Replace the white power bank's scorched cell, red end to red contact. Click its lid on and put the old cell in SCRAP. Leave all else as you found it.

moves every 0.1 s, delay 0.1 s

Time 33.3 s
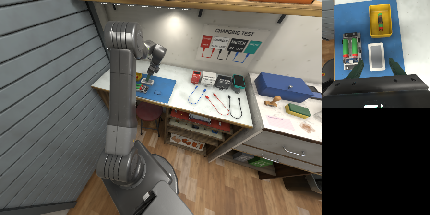C552 R476635433461591513531500595075e472535348

hold
R496508500
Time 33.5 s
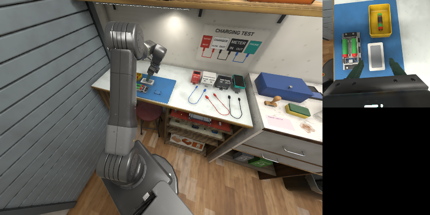C552 R476635433461591513531500595075e472535348

R492516501
R490521502
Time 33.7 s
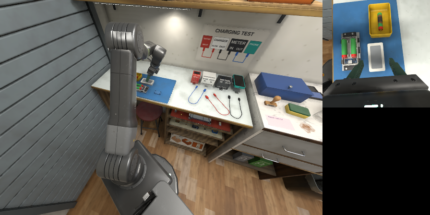C552 R475637434461591513531500595075e472536349

R491519502
R493516501
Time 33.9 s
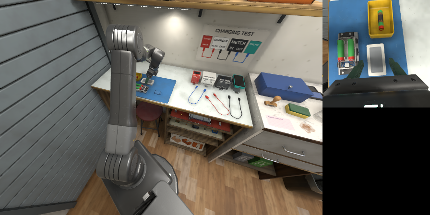C552 R473643434461591513531500595075e471539352

R495511501
R497505500
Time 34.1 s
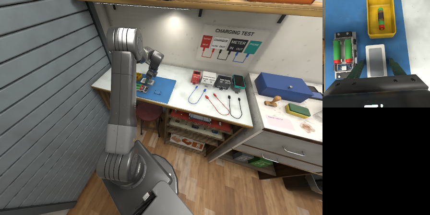C552 R472645435461591513531500595075e471539352

hold
hold
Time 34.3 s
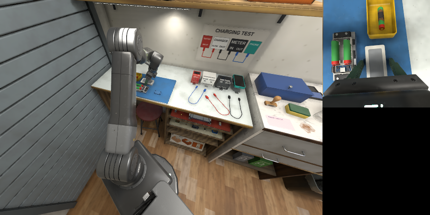C552 R471646435461591513531500595075e471540353

R500499498500500500460
R500499499500500500460
R500499499500500500460
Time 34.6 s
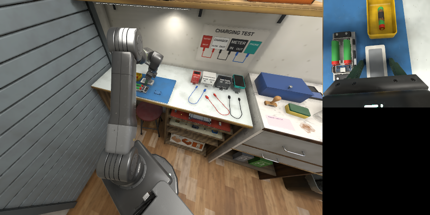C552 R471646435461591513531500595075e471540353

R500499499500500500460
R500499499501500500490
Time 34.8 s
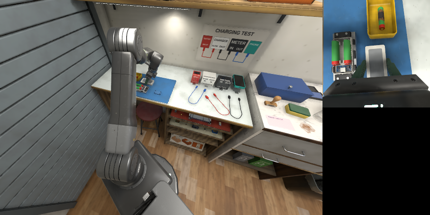C552 R471646435461591512531500595057e471540353

R500499499501500500490
R500499498500500500490
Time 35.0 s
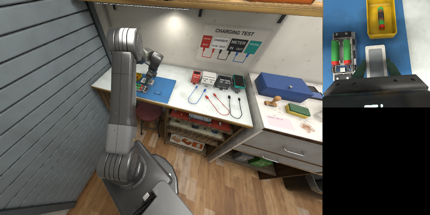C552 R471646435461591513531500595057e471540353

hold
R500499499
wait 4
R500488499
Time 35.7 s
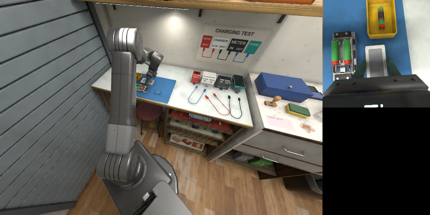C552 R471646435461591513531500595057e471540353

R499476497
R493469489
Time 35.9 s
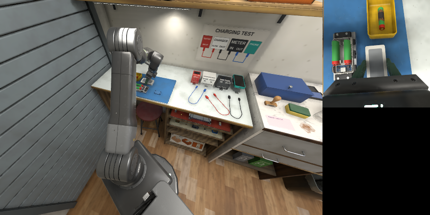C552 R471643435461591513531500595057e470538351

R486470479
R479480470
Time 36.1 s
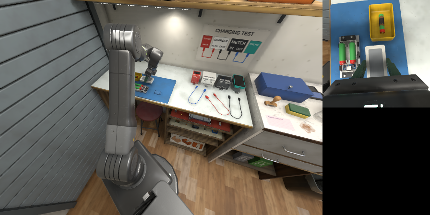C552 R469637432461591513531500595057e468533346

R475492464
R475500465
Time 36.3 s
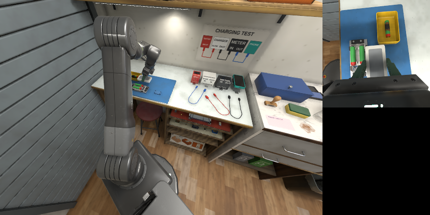C552 R466634427461591513531500595057e467530343

R480503471
R488507481
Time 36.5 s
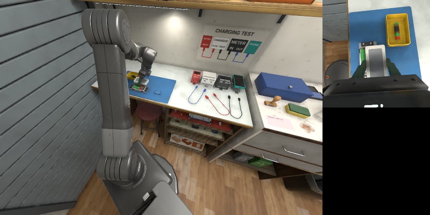C552 R460634420461591513531500595057e465526338

R494509490
R498506496
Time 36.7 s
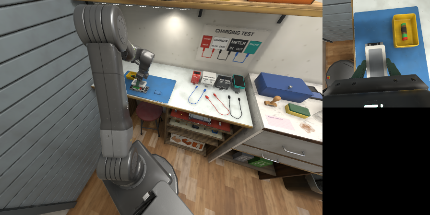C552 R457636415461591513531500595057e463524336

R499502498
hold
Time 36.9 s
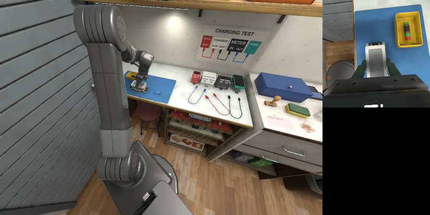C552 R457637415461591513531500595057e463524336

hold
R500504500
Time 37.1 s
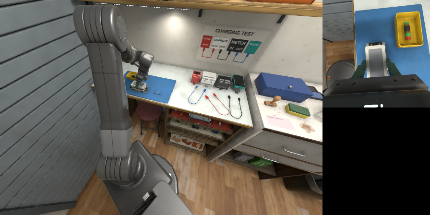C552 R457637415461591513531500595057e463524336

R500509500
R500510499
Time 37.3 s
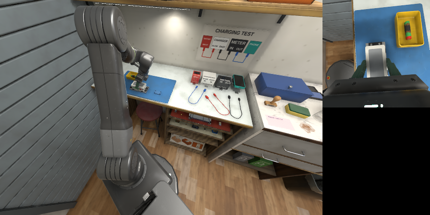C552 R457639415461591512531500595057e463525337

R500508499
R500509499
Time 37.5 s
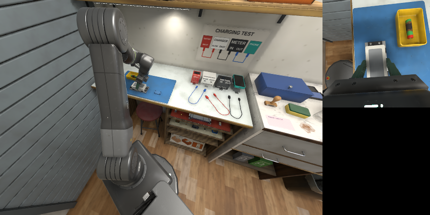C552 R457641415461591513531500595057e463526338

R500510499
R500511499
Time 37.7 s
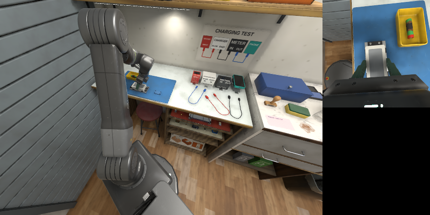C552 R457641415461591513531500595057e463526339

R500509499
R500505499
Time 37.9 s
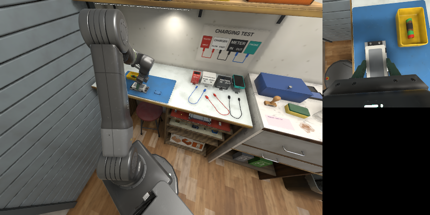C552 R457641416461591513531500595057e463527340

R500501499
R500500499
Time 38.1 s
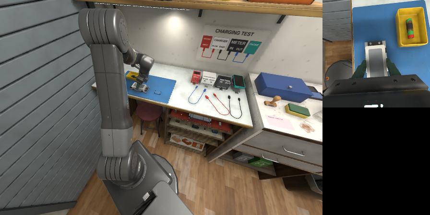C552 R457641415461591513531500595057e463526339

hold
hold
R500499499500500500523
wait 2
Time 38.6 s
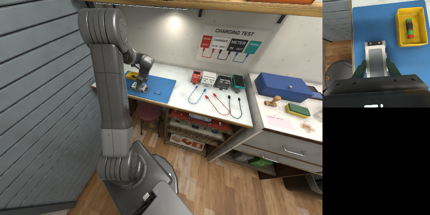C552 R457641415461591513531500595057e463526339

hold
hold
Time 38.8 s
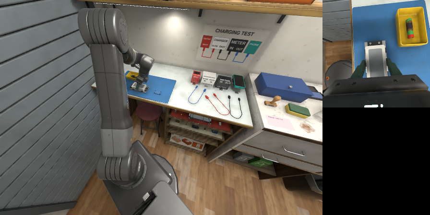C552 R457641415461591513531500595080e463526339

hold
R501495498
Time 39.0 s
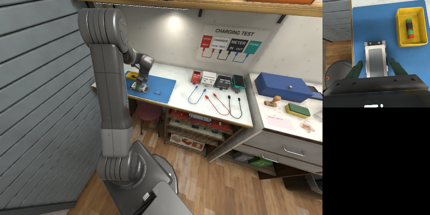C552 R457641415461591513531500595080e463526338

R505487497
R510477495
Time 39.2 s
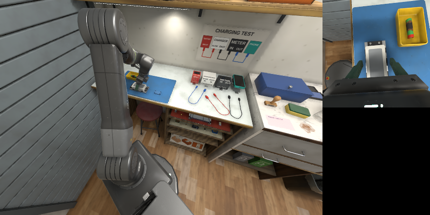C552 R457640415461591512531500595080e464525337

R513470495
R513468494
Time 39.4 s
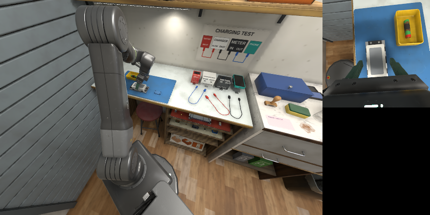C552 R459636414461591513531500595080e464524335

R511471495
R509478496
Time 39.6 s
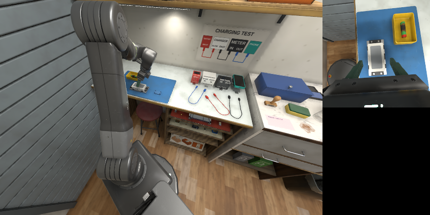C552 R462629413461591513531500595080e465522332

R506485497
R504490498
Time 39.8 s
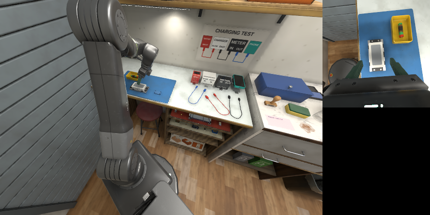C552 R464624413461591513531500595080e466520328

hold
hold
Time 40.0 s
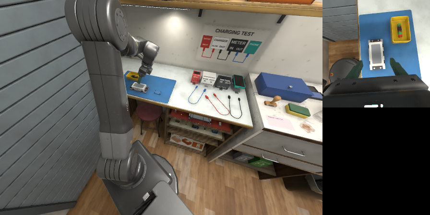C552 R465622412461591513531500595080e466519328

hold
hold
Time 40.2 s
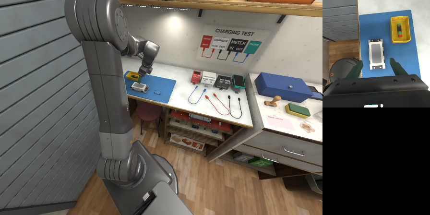C552 R465622412461591513531500595080e466519328

hold
R499500499
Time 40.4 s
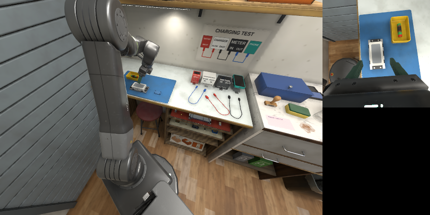C552 R465622412461591513531500595080e466519328

hold
hold
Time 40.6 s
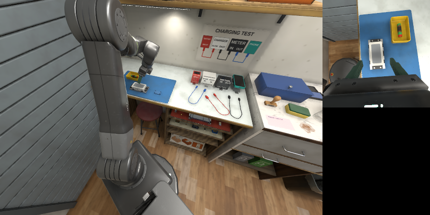C552 R465622412461591513531500595080e466519328

hold
hold
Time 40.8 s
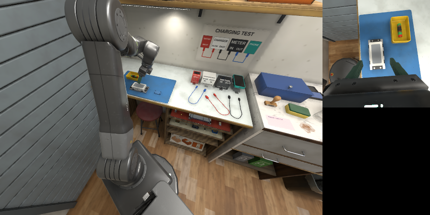C552 R465622412461591513531500595080e466519328

done
